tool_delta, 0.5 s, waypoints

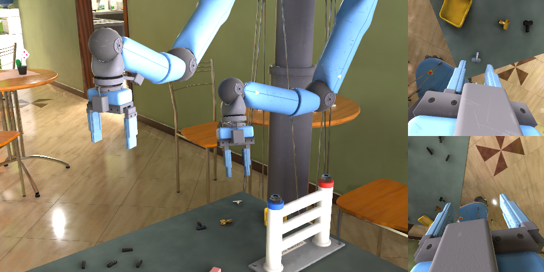R -221 351 1046, 0 100 0, -88 0 48, 94. L 84 494 1174, 6 94 -34, -99 0 -17, 40. Camera 580, 0 31 95, 100 2 0

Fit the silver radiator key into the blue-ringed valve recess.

R500499541 L486499539
